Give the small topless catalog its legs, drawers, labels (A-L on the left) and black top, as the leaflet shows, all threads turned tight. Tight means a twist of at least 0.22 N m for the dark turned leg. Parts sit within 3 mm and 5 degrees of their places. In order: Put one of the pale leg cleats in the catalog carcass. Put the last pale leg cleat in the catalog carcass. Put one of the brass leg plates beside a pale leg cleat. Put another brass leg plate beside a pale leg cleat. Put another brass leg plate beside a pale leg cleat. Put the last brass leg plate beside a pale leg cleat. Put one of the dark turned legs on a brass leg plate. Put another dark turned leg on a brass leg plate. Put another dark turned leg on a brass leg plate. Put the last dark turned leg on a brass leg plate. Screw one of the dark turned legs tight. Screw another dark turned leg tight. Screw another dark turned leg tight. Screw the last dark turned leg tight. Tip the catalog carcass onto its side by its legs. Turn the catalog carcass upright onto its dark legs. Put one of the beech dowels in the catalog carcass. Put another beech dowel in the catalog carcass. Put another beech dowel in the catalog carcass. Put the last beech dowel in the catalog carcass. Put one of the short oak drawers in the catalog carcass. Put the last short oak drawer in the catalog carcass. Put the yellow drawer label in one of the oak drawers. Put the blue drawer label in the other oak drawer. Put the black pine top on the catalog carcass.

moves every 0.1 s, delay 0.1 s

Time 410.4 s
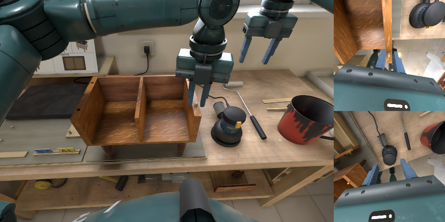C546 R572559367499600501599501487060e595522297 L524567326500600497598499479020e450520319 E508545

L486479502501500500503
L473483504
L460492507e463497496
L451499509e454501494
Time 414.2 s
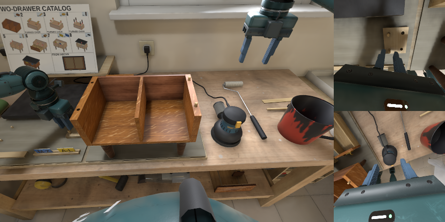C546 R572558367499600502599501487060e595521297 L409616345501600501598500479023e379542278 E508545

L501513500
L500514500
L500510501
L500506500
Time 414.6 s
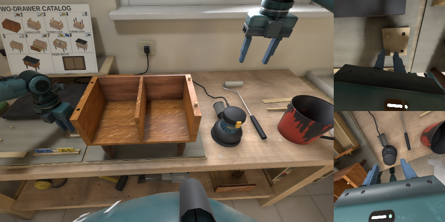C546 R572558367499600501599501487060e595521297 L410620345501600501598500479023e380543279 E508545

hold
hold
L500500500500500500477
hold
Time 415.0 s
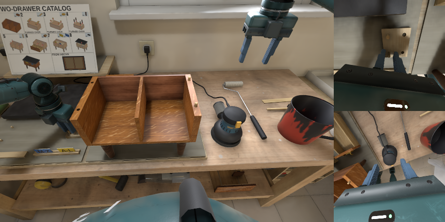C546 R572558367499600502599501487060e595521297 L410621345501600501598500479023e380543279 E508545

hold
hold
hold
hold
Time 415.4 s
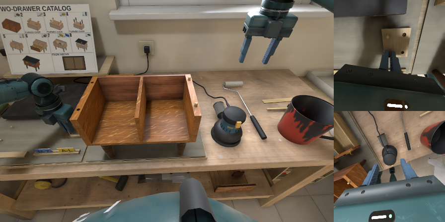C546 R572558367499600502599501487060e595521297 L410621345501600501598500479007e380543279 E508545

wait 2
L500492500
L500482500
L503468501
L508458502
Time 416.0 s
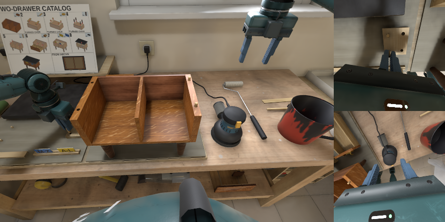C546 R572558367499600501599501487060e595521297 L410616345501600501598500479007e380542278 E508545

L514453503e501488504
L519453504e503488508
L525454505499500500500e508488513
L528456505
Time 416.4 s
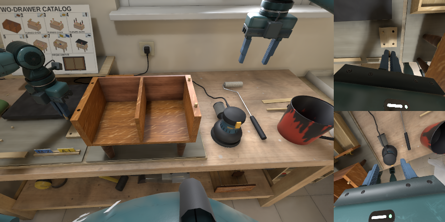C546 R572559367499600502599501487060e595522297 L416597346501600501598500479007e380538279 E508545

L529456506
L529456506
L529456506
L530457506
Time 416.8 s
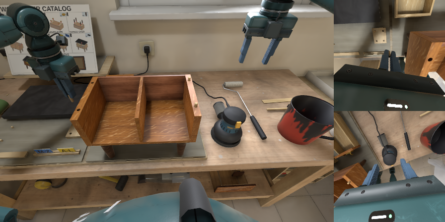C546 R572559367499600501599501487060e595522297 L429578349500600500598500479007e384533287 E508545

L529457506
L529459506499500500500e521480520
L527468506e520481517
L524480505
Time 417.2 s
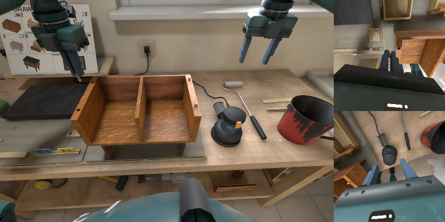C546 R572559367499600502599501487060e595522297 L441560351501600500598499479007e392527296 E508545

L517498504
L509512502
L503515501
L501510500
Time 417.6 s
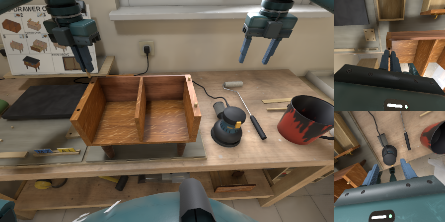C546 R572559367499600502599501487060e595522297 L447559353500600499598499479007e397524300 E508545

L500505500
L500502500
hold
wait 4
L500502500
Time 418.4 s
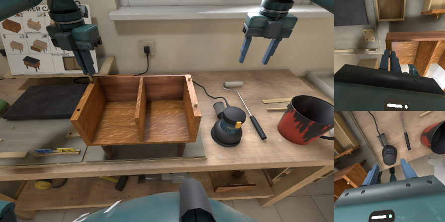C546 R572559367499600502599501487060e595522297 L447562353501600499598499479007e397525300 E508545

L500504500
L500505500
L500505500
L500506500
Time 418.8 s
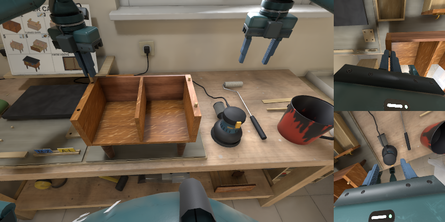C546 R572559367499600502599501487060e595522297 L447564353501600499598499478007e397526300 E508545

L500506500
L500506500
L500505500
L500503500
